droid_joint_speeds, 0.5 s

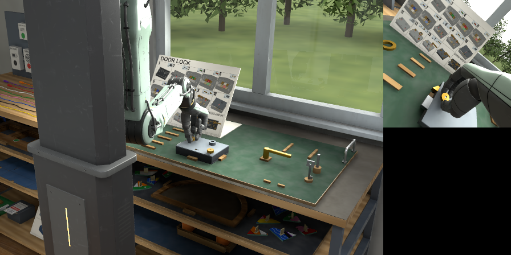R joints -15 -5 103 -9 -62 15, 540 113 64, 1 0 -100, 100 3 1, 15, tips 16 36 148, 31 71 150, 8 70 150, -13 52 68. Torso joints 824. Base. Camera -799 -758 735, 78 51 -37, 55 -83 1

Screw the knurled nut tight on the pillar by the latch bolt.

[-0.17, 0.04, -0.03, -0.40, -0.17, 0.69, 1.00, 0.003, 0.000, 0.000, 0.000, 0.000, 0.000, 0.000, 0.000, 0.000, 0.000, 0.000, 0.000, 0.000, 0.000, 0.000, 0.000]
